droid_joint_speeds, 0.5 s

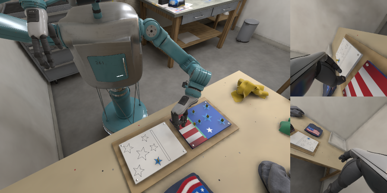R joints 144 40 -73 128 105 -104 91, 359 -130 354, 0 0 -100, 100 0 0, 96, tips 15 -12 123, 21 106 124, 4 106 125. L joints 26 48 0 114 70 -70 -49, 538 313 73, 44 7 -89, -44 89 -15, 4, tips 16 -33 124, 16 -61 125, 7 -43 74. Torso joints 209. Camera 826 137 615, -66 6 -75, 12 99 -2

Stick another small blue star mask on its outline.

[0.00, 0.00, 0.00, -0.01, 0.00, 0.00, -0.01, 0.00, 0.000, 0.000, 0.000, 0.000, 0.000, 0.000, 0.000, 0.000, 0.000, -0.86, 0.07, 0.97, 0.13, 0.44, -0.13, -0.45, 0.95, 0.000, 0.000, 0.000, 0.000, 0.000, 0.000, 0.000, 0.000, 0.000, -0.002]
